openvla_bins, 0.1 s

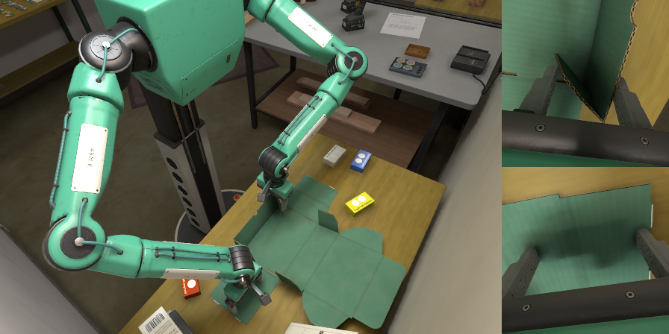R -13 376 958, 8 65 75, -60 63 -48, 108. L 83 120 1097, 7 65 76, -80 -42 44, 60. Base. Camera 1843, -8 -65 -76

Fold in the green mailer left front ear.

128 128 128 128 128 128 251 137 123 114 128 128 128 181 128 128 128
